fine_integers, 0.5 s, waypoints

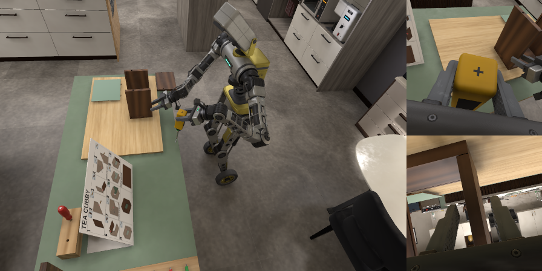R 576 13 962, 88 -8 -47, 9 100 0, 41. L 483 320 1178, 73 -50 -47, -57 -82 0, 42. Base. Camera 709 1097 2019, -27 -58 -77, -95 30 11
57578,1276,96245,921,20567,-544,4082,48284,32024,117794,23427,-7377,14121,4177,0,0,0

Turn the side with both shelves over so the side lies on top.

61925,869,96257,827,20636,-508,4082,48284,32071,117828,23411,-7377,14141,3186,40,-16,-3
